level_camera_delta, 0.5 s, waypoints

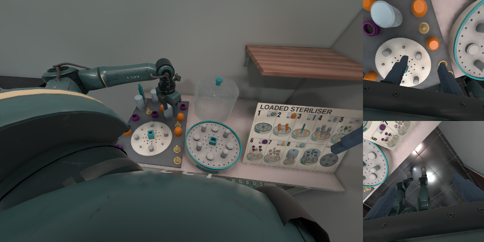R 394 239 95, 0 100 0, 80 0 -59, 110. L -54 413 429, 3 100 2, 73 -1 -68, 60. Base. Head 36 49. Camera 596, 0 75 66, 100 0 0

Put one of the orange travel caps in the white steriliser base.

R500500500500500500500 L527569476496528504500
